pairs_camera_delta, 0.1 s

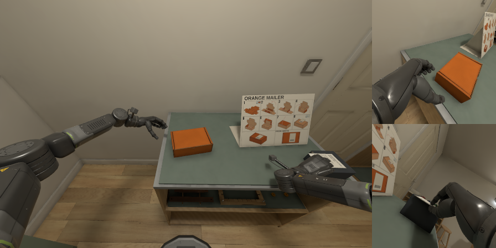R 613 181 572, 82 21 53, 47 -76 -44, 0, tips 15 39 124, 16 55 126, 6 44 75, -10 41 66, -21 39 60. L -141 42 697, 64 72 27, -37 60 -71, 80, tips 15 1 124, 21 -94 125, 4 -94 125, -12 -95 122, -27 -95 107. Base. Head 0 38. Camera 1397, 0 -76 -65

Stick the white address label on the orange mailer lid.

R: position x=+0 y=+0 z=+0 grip=+1 thumb thumb_x=+0 thumb_y=+3 thumb_z=+0 index index_x=+0 index_y=-4 index_z=+0 middle middle_x=+0 middle_y=+0 middle_z=-1 little little_x=+0 little_y=+0 little_z=+0 | L: position x=+0 y=+0 z=+0 rotation rx=+0.0 ry=+0.0 rz=-0.1 grip=-1 thumb thumb_x=+0 thumb_y=+0 thumb_z=+0 index index_x=+0 index_y=+0 index_z=+0 middle middle_x=+0 middle_y=+0 middle_z=+0 ring ring_x=+0 ring_y=+0 ring_z=+0 little little_x=+0 little_y=+0 little_z=+0 | base forward=+0 left=+0 turn_left=+0.0 | head pan=-0.1 tilt=+0.0
